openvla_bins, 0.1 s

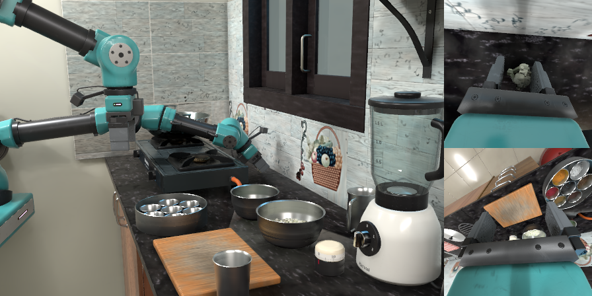R -220 -16 1023, 2 98 20, -6 -20 98, 94. L 153 68 1753, 65 70 28, 20 20 -96, 48. Camera 465, -2 -98 -20

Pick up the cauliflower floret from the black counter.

128 128 128 128 128 128 255 124 119 125 128 128 128 130
